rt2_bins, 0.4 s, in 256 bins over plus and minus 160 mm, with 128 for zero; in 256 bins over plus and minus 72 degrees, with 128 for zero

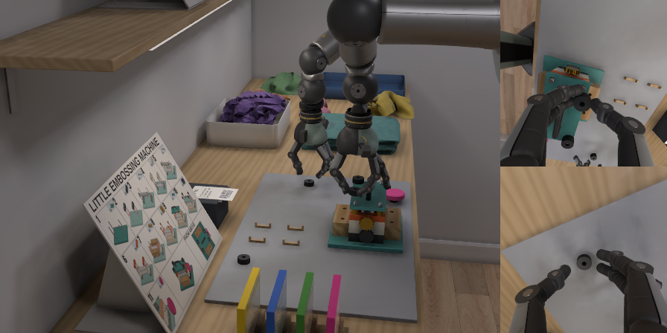R 560 -280 51, 0 0 -100, -96 28 0, 39, tips 0 -29 145, 23 28 146, 0 28 147, -23 100 131. L 416 58 150, 1 1 -100, 98 20 1, 22, tips 0 19 144, 23 -10 144, 0 -21 147, -23 -78 145. Base. Camera 337 1568 765, 19 -92 -35, -98 -21 -1

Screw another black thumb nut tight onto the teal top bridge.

0 128 129 129 128 128 128 176 128 128 128 128 128 128 128 128 128 128 128 128 128 129 127 128 128 128 241 128 128 128 128 128 128 128 129 127 128 128 128 128 128 128
